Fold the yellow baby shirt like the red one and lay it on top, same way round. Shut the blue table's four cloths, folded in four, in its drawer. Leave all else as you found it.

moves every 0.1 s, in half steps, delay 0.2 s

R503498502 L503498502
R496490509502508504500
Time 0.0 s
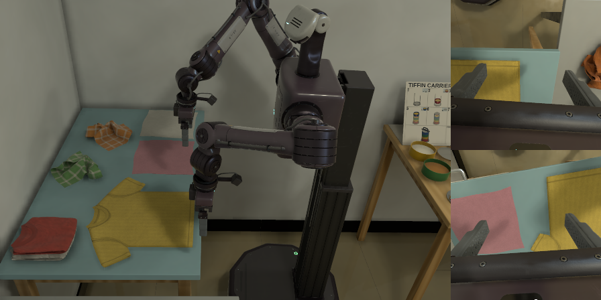C535 R476703554500600500497500400110e529598606 L497720468500600500497500400110e558626434

R488478521503520509500
R482472529506526512500
R481470531506528512500
R482470529505530513500
R481470531505530513500
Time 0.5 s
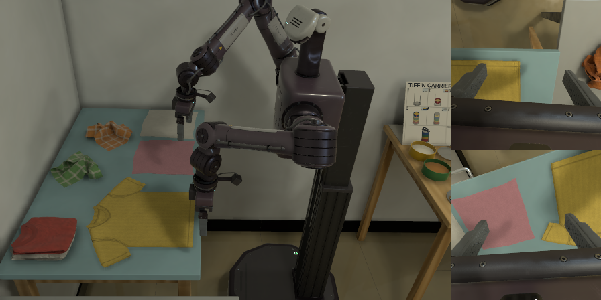C535 R473697559493600505479503402110e533596607 L497720468500600500497500400110e558626434

R481470531506528512500e502500501
R481470531508528513500e492504504 L502498501
R481470531508528513500e491504503
R481470531506530512500e493504500
R484470530505530513500e491506499
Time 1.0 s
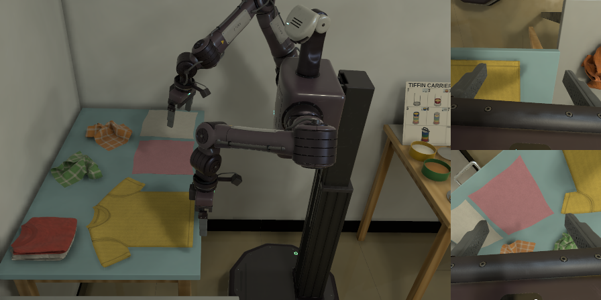C535 R466688568483597515450505414110e534595608 L497720468500600500497500400110e558626434

R484470530507528515500e489506498
R484468530508528513500e489506495
R483470532506528512500e492506487
R483470532506528512500
R483468532506530512500
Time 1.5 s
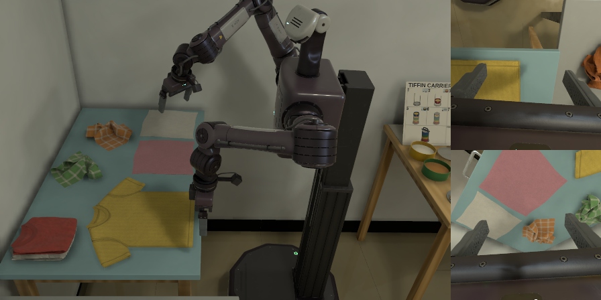C535 R461681575477594526430503429110e532596608 L497720468500600500497500400110e558626434

R490476522505522511500
R498490511
hold
hold
hold
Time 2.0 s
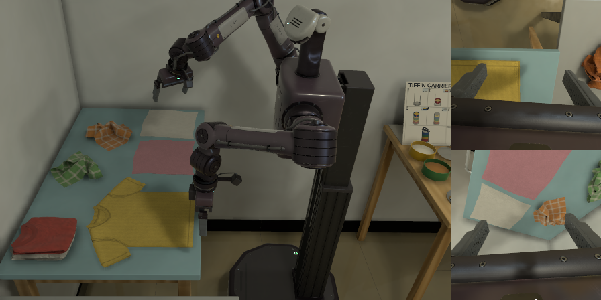C535 R458676579476591532419500441110e533596605 L497720468500600500497500400110e558626434

hold
hold
R505498503
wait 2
L500494500499498502500
L486472485492492504500e495474514
L469448471484486509500e493444534
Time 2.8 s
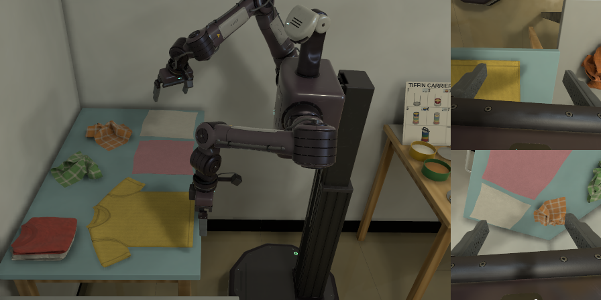C535 R459676580476591532420500440110e534595606 L497720468500600500497500400110e559626434

L462438467480482511500e493440539
R504500505 L462436467480480511500e492454533
L463436465480480511500e488462531
L464438463480482511500e487466533
L464438463480482511500e485466533
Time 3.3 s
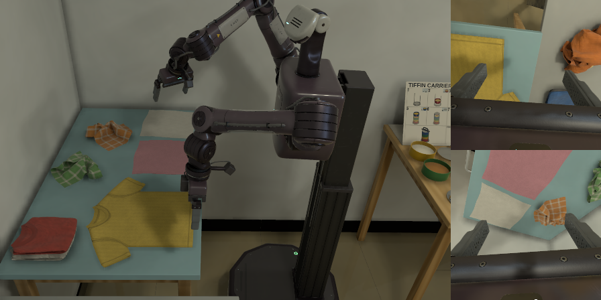C535 R459676580476591532420500441110e534595606 L487706459493599484513486402110e557613443

L463436465482482512500e481466535
L463436465480482511500e479468537
L465436466480480511500
L465436466480480511500
L466440469483484510500e472484530
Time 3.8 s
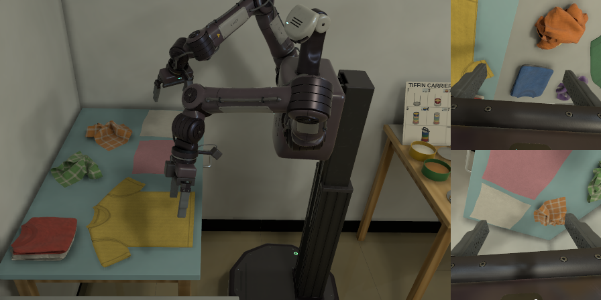C535 R459676580476591532420500440110e534595606 L477689449488593465532471410110e553604452

L481462482488490506500e480496515
L496488495e489500505
hold
hold
hold
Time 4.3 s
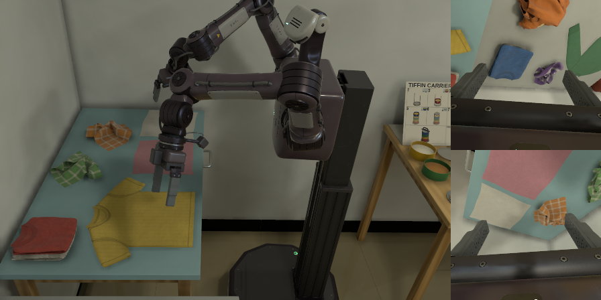C535 R459676580476591532420500441110e534595606 L470679443486588455543464417110e550602456

hold
L504496505
hold
hold
hold
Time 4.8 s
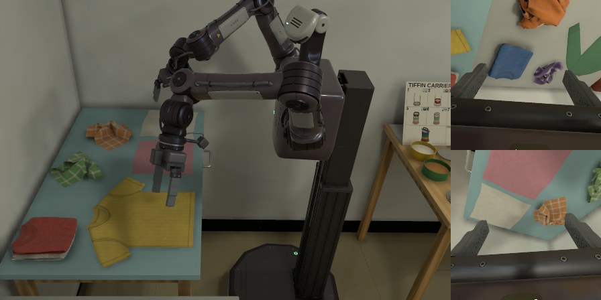C535 R459676580476591532420500440110e534595606 L471679443486588455543464417110e550602456

L475516522506508502500
L446536540512516504500
L437542546513518502500
L437542546513518502500e445532491
L437540546513520502500e446538487
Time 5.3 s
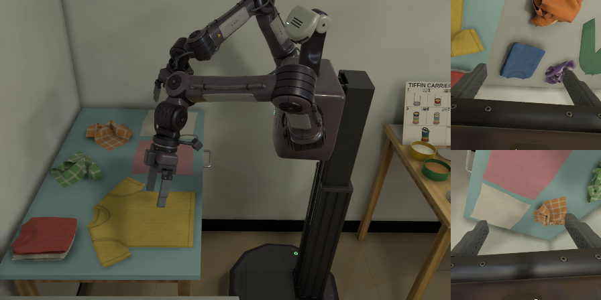C535 R459676580476591532420500440110e534595606 L459686451481591464534472410110e544604456

L438540545515520503500e447542488
L438540547514518505500e449540494
L438540547514518505500e446544497
L438538547512518504500e448548498
L439540546513518502500e449546504
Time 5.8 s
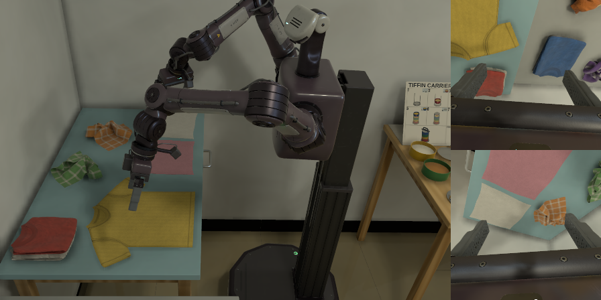C535 R459676580475591532420500440110e534595606 L443697463474594479519483403110e530615454

L439540546515518503500
L438540547514520505500
L440538548514520505500
L445534545512518504500
L466520528508510503500
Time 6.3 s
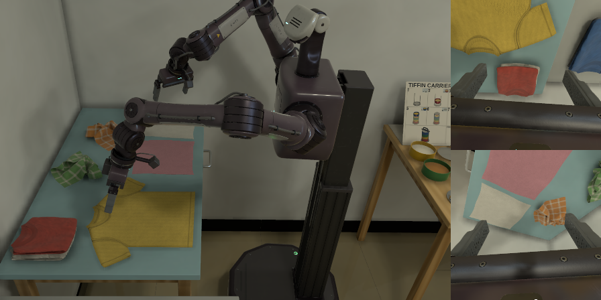C535 R459676580476591532420500440110e534595606 L425709475470595496502497400110e517625458

hold
L503496502
L506496502500500500500
hold
hold
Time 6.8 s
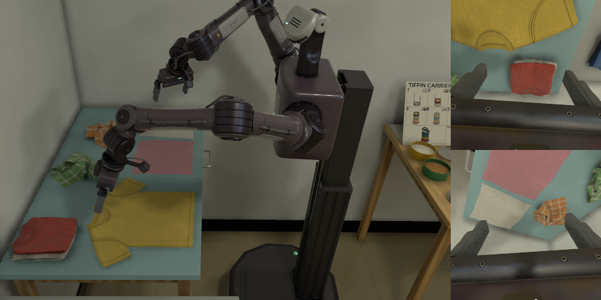C535 R459676579475591532420500440110e534595606 L421711478469595501497500400110e514627460

hold
B496506501
B489517504
B481528506
B475538508
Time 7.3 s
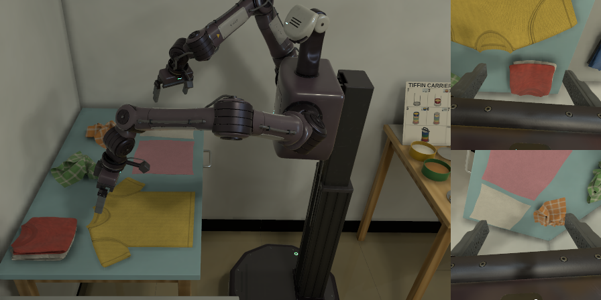C535 R460677578476592532420500440110e536595602 L422712476470595500498499400110e517627456

B470545510
B467549511
B466550511
B468548511
B471542510
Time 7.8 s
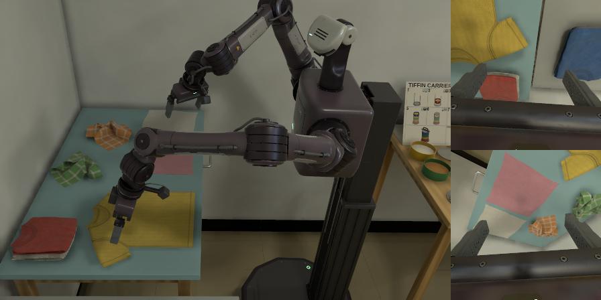C535 R476676545474591532422500437110e550595575 L442712443469595500502500400110e537627428

B476535508
B483526506
B491515503
hold
hold
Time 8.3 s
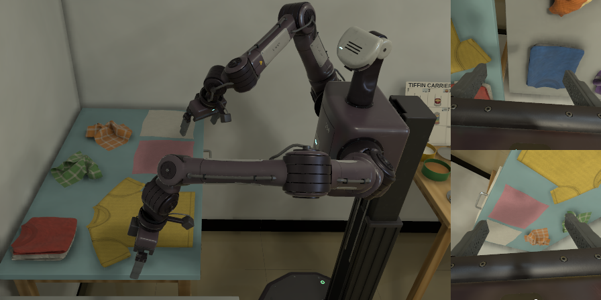C535 R488676524473591531424500435110e560595557 L457711421469595499504500400110e551627410

hold
hold
hold
hold
hold
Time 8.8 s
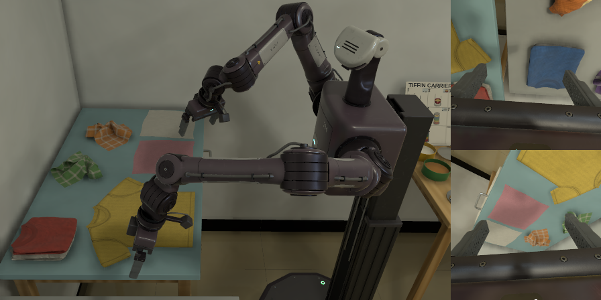C535 R487676526473591531424500435110e560595557 L456712422469595499504500400110e551627410

hold
hold
hold
R504496501 L504496501
R506486499e495492494 L506486499e495492504
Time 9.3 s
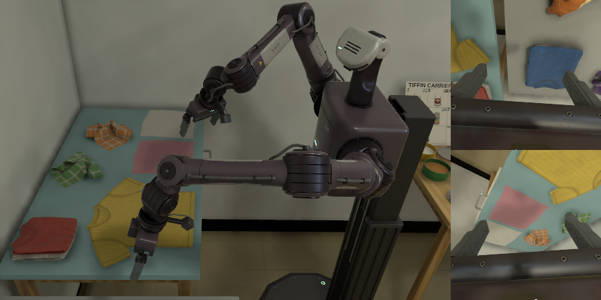C535 R487677526473591531424500435110e560595557 L456712422469595499504500400110e551627410

R504472501e495476494 L504470501e494476505
R502460504e496464495 L502458504e493464507
R504450505e497460493 L502448504e493460507
R502448504e497460493 L502446504e495458507
R503452502e496462492 L503450502e494460505
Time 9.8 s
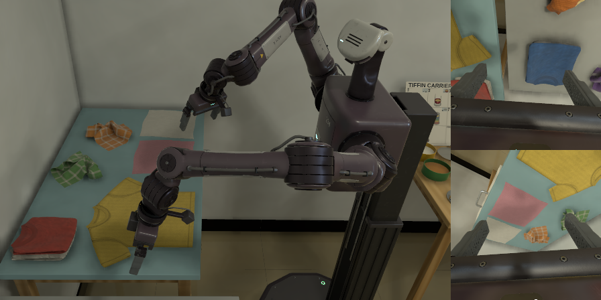C535 R488668525473591531424500435110e561587557 L456703422469595499504500400110e551619410

R503458502e495464494 L503458502e494464505
R502462501e493466495 L502462501e492466504
R501462503e493466495 L502462501e492466504
R502460504e495464494 L503460502e494464505
R504462505e495464494 L503460502e494464505
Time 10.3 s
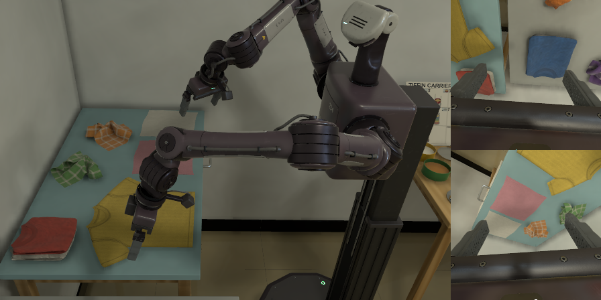C535 R487656525473591531424500435110e561576557 L456691422469595499504500400110e551608410

R505466503e491466496 L503464502e492466504
R503478502e488472496 L503476502e491474503
hold
hold
hold
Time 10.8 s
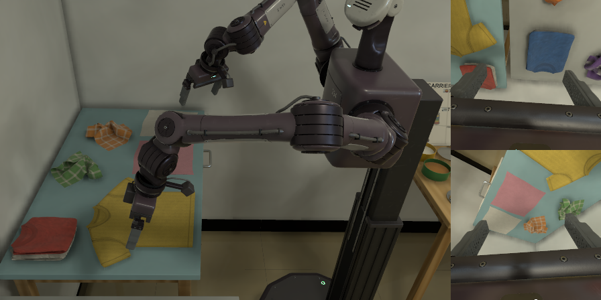C535 R488649525473591531424500435110e560567557 L456684422469595499504500400110e551599410

hold
hold
hold
L504494501
L506492492499502502500
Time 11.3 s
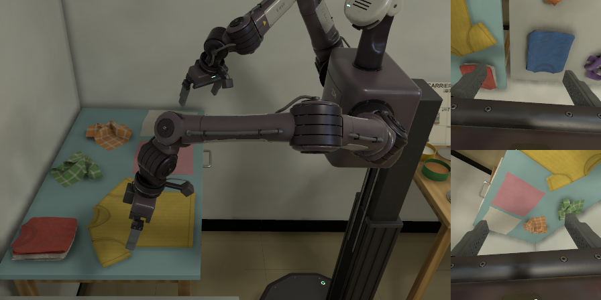C535 R488649525473591531424500435110e560568557 L456684422469595499504500400110e551600409

L506490480499504502500
R503498502 L509486472498504503500
L513482463497506505500
L516478455495508504500
L519476448495510504500
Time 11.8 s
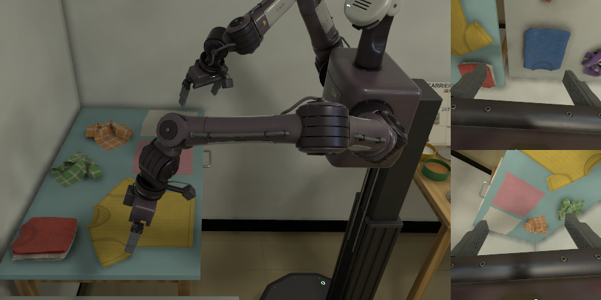C535 R487649525473591531424500435110e560568557 L458681414466594498500498400110e555599406

L522478443497512505500
L528478439495514507500
L534480436495516507500
L539482437495516507500
L542488439497518508500
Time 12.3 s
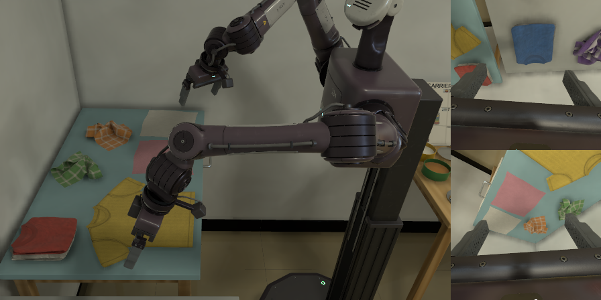C535 R487649525473591531424500435110e560568557 L464676398462592499488494401110e566598397

L544494443496522509500
L547500450498524511500
L547508460499526512500
L546516471499530512500
L542524485500532514500
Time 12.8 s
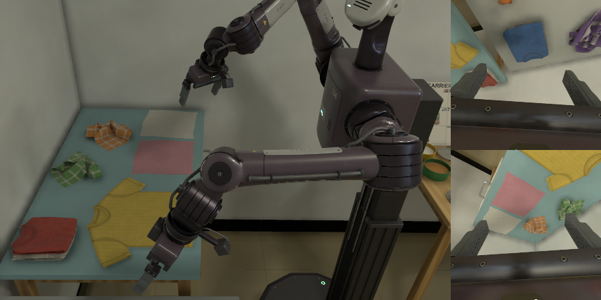C535 R488649525473591531424500435110e560568557 L476676383454588507468490406110e584604386

L537530503500536517500
L531536522501538520500
L526544533501538520500
L524554539502534518500e528576490
L522566542505528513500
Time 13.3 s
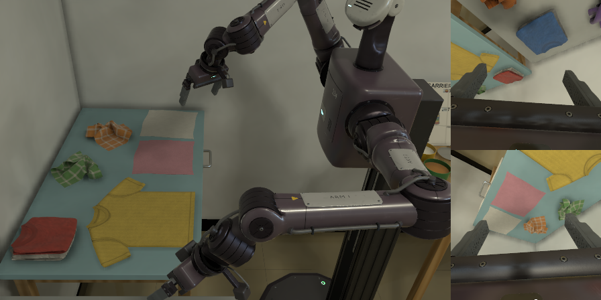C535 R488649525473591531424500435110e560568557 L484686384445580525440483422110e598624379

L521574546507522507500e506564502
L523582555509520501500e498566503
L515580573509522501500e485568507
L510574592509526501500e473570511
L502566610508532503500e461570517
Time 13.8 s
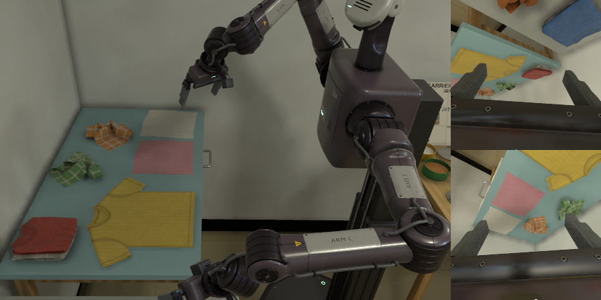C535 R488649525473591531424500435110e561568557 L488707399448573543425483437110e599642379

L496558626507536505500e449566521
L492548638504540508500e440556524
L493538644502544508500e432546528
L498528647500546510500e427538532
L501520644496548512500e423526534
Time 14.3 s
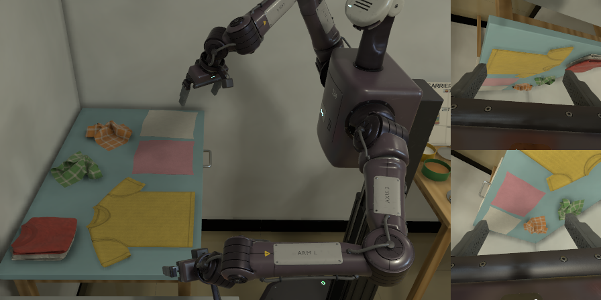C535 R487649525473591531424500435110e560568557 L486724438466568565406481471110e586658385

L507514638494550513500e418514538
L510506631493552514500e416504541
L515504619489552516500e417494543
L518502605486552517500e422484543
L519502588483552517500e425476545
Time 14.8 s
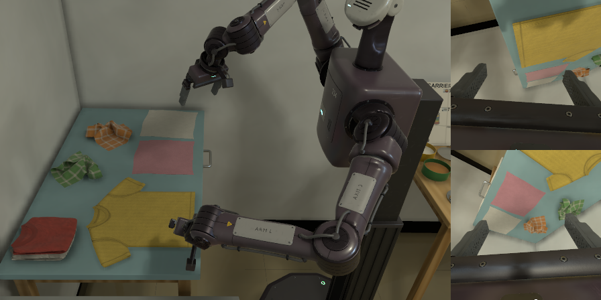C535 R487649525473591531424500435110e560568557 L488727471488569571406469515110e565661395

R503498502 L518502573480550518500e428468548
L516502557479548520500e434460547
L515502542478546519500e439454546
L512502525476544517500e447454546
L505500511474542516500e453450548
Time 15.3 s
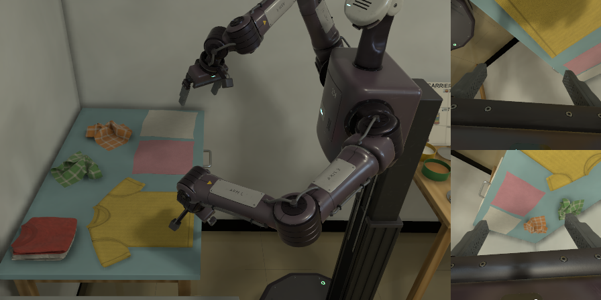C535 R487649525473591531424500435110e560568557 L492728490508583556435462566110e546651407

L500500500474538516500e459446545
L495498489474536516500
L491494482474534516500e469448542
L487492477474528513500e473448542
L485490473475526512500e477452540
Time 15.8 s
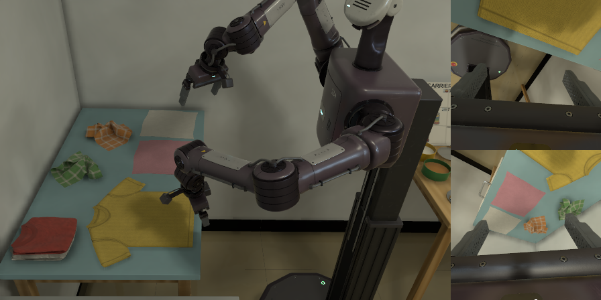C535 R487649525473591531424500435110e561568557 L491728488510594533466472590110e536637418

L484488470478524511500e485460533
L483484469478520511500e488462531
L484484470482516509500e490464532
L487484474483514508500e493470524
L486486478485510507500e494476523
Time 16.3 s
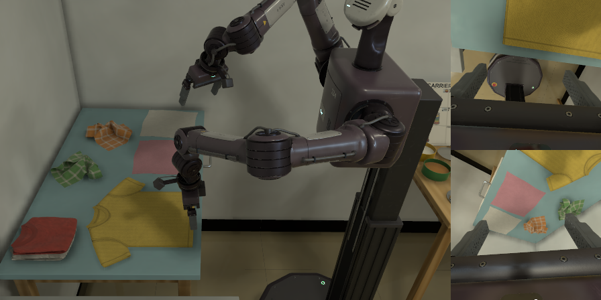C535 R487649526473591531424500435110e561568557 L485724478504600509489492599110e533625425

L491490482489508505500
L492490487492506504500
L497492491493504503500
hold
hold
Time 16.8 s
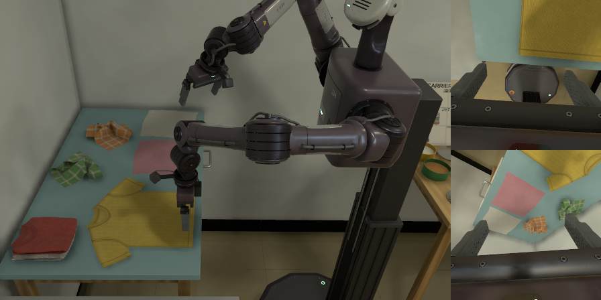C535 R487649525473591531424500435110e561568557 L482722474500600500496500600110e532620429

L502498501
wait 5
L504498501
hold
hold
hold
R500516507497514501496 L502502501500500500496
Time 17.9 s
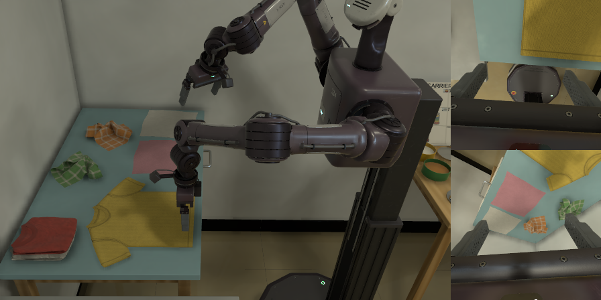C535 R487649525473591531424500435110e561568557 L482722474500600500496500600110e532620428

R498534511494526501493 L503506502500500500492
R496540512493530500500 L502508504
R495538514493530500491 L502506504500500500492
R498538513493530500500 L503506502
R499538512494530501497 L505506503500500500496
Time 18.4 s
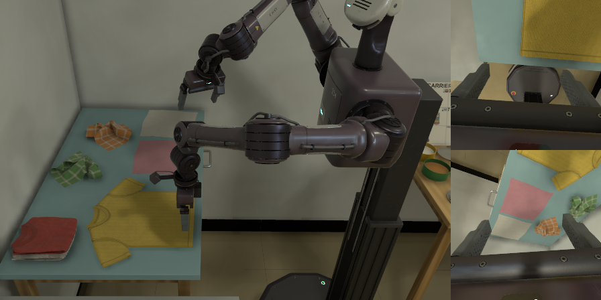C535 R486657528480593531412497453099e554572557 L482724474500600500496500600098e532621429

R499538512494532501500 L505506503
R498538511493532500496 L505506503499500502496
R498540511493530500500 L503506502
R498538511493530500496 L502504504500500500496
R498538511493530500500 L502504504
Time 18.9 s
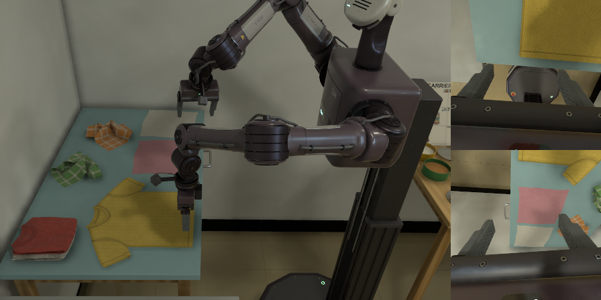C535 R485668530490595530402495482092e546578559 L483726475500600500496500600090e532622429

R498538511494530501497 L502506504500500500496
R498538511494530501500 L503506502
R498538511493530500496 L503506502500500500496
R498538511493530500500 L503506502
R498538511492530502496 L503506502500500500496
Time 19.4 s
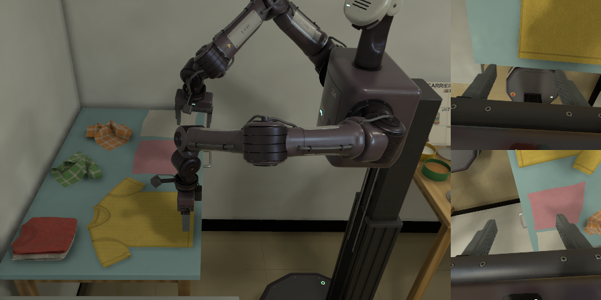C535 R483680533499597525401495515081e539586563 L483728475500600500496500600078e531623430

R498538511492530502500 L505506503
R497538508494530501497 L505506503500500500495
R497538508494530501500 L503506502
R497538508493530500496 L502506501499500502497
R496538509493530500500 L503506502
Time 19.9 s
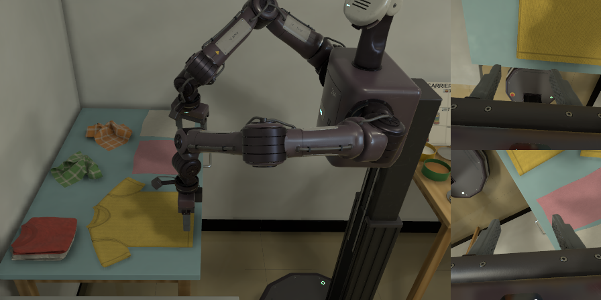C535 R482690535504598519409496540074e533594568 L483730476500600500496500600069e531625431

R496538509494530501496 L505506503500502500495
R497538508493530500500 L505506503
R497538508493530500496 L503504502500500500496
R501540503495528504500 L503506502
R505542496497530505496 L503506502500500500496
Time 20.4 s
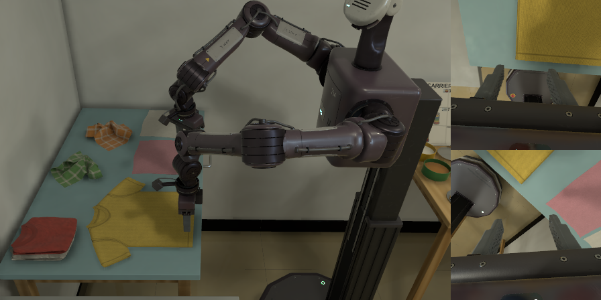C535 R480701537509599511424500565062e529603573 L483732477500600500496500600057e531626431

R506542492497530505500 L503506502
R506544492498528506496 L502506501500500500496
R506544492498528506500 L503506502
R505544493497530505496 L503504502500500500496
R505542493497530505500 L504506501
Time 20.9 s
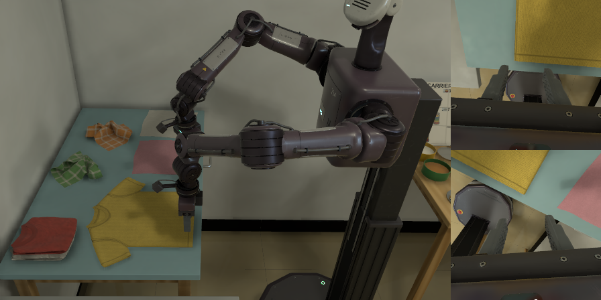C535 R480714535507600506445498584054e526612577 L483734477500600500496500600049e530627432

R505542493498528506496 L504506501500500500496
R506542492498528506500 L503506502
R506544492497530505496 L503506502500500500496
R505544493497530505500 L504506501
R505544493497530505496 L502504501
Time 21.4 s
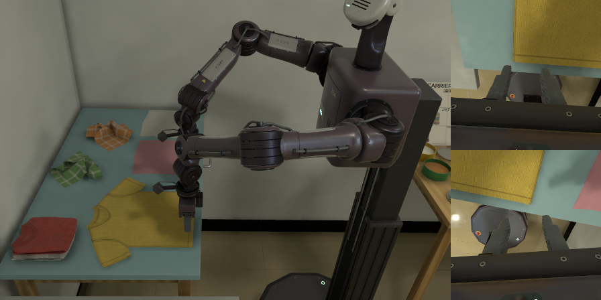C535 R481726533504600502472499596042e524621580 L484736478500600500496500600037e530628433

R505542493498528506500 L502502501
R505538493499526504500
R505522496499516502500
R503506499499506502500
hold
